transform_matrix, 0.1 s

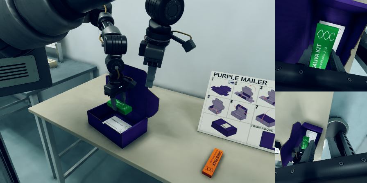R 389 -293 348, 0 18 -98, -71 -69 -13, 34. L 412 -40 121, 8 2 -100, -97 -22 -9, 44. Base. Camera 66 -697 567, 50 74 -45, 83 -56 2
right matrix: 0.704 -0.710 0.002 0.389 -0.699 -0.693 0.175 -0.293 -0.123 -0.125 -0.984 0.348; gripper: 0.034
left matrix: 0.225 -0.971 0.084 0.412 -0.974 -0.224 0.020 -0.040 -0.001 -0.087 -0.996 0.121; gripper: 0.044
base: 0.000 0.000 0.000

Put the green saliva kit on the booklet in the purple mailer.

right matrix: 0.704 -0.710 0.002 0.389 -0.699 -0.693 0.176 -0.293 -0.123 -0.125 -0.984 0.347
left matrix: 0.225 -0.971 0.084 0.412 -0.974 -0.224 0.021 -0.040 -0.002 -0.087 -0.996 0.083; gripper: 0.034
